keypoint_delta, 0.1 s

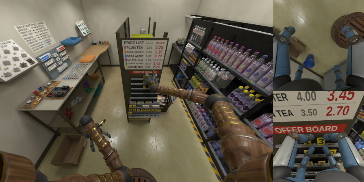R 154 593 863, -1 25 97, 68 71 -18, 52, tips 0 -36 179, 35 0 179, 0 36 179, -36 0 179. L -356 874 324, 0 100 0, 100 0 0, 195, tips 0 110 179, 110 0 179, 0 -110 179, -110 0 179. Base. Head 0 43. Camera 973, 0 68 73, 100 0 0

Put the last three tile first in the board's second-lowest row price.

R475525470497500500503506497t500500500i500500500m500500500r499501500 L500500500500500500500500500 B500500500 E500500
